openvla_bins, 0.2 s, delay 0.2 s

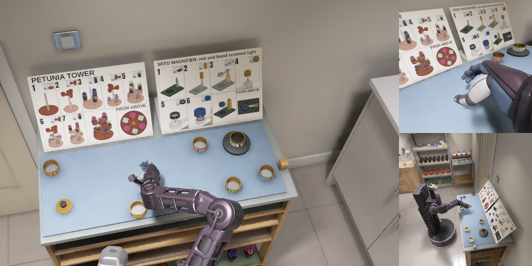R -215 138 1683, -64 5 77, 56 -66 51, 39, tips 13 14 105, 20 65 106, 5 65 105, -8 34 54, -18 33 48. Base. Camera 1551, 5 -58 -81

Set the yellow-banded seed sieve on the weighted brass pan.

130 131 126 128 126 125 177 128 118 128 128 138 128 128 138 128 128 128 129 129 128 129 128 128 128
